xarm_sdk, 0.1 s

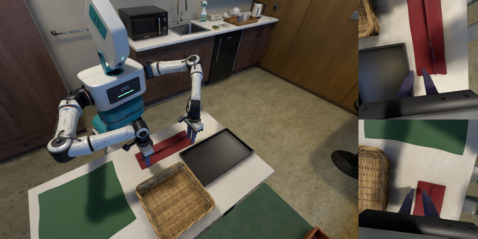R 436 -114 833, -1 0 -100, -98 21 1, 28. L 500 180 833, -1 0 -100, -98 21 1, 28. Base. Camera 912 -386 1651, -49 54 -69, 72 69 3
right.set_servo_cartesian([436.1, -114.0, 833.3, 179.6, 0.0, -102.1])
right.set_gripper_position(184)
left.set_servo_cartesian([500.0, 179.6, 833.0, 179.5, -0.3, -101.9])
left.set_gripper_position(188)
base.move(0.0, 0.0, 0.0)

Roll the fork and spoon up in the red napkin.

right.set_servo_cartesian([435.4, -114.1, 813.3, 178.0, 0.2, -102.1])
left.set_servo_cartesian([502.3, 179.5, 812.0, 177.9, -0.1, -101.9])
